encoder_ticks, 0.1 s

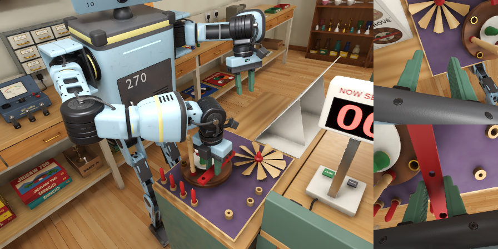R joints 95 20 -97 81 89 -81 -33, 505 -88 128, 1 1 -100, 100 6 1, 23. L joints 95 42 -72 111 87 -98 41, 437 173 273, 16 -8 -98, -45 -89 0, 36. Torso joints 516. Base. Camera 846 -459 665, -63 52 -58, 69 71 -10
3133,2279,945,2966,3058,1122,1677,23,3125,2527,1232,3314,3034,928,2513,36,516,0,0,2048

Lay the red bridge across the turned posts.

3175,2289,976,3017,3089,1070,1714,0,3125,2527,1232,3314,3034,928,2513,36,516,0,0,2048
